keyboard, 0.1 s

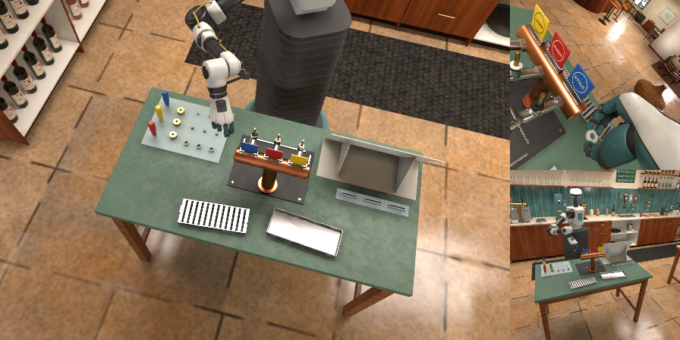R -25 1286 817, 2 100 -3, 23 -3 -97, 13, tips 15 33 124, 24 61 125, 7 61 125, -10 42 59, -22 41 53. Base. Camera 1552, 5 89 45, 100 -6 0

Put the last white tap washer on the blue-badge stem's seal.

> d20 r11 w1 e2 j1 x13 little 0 0 -1
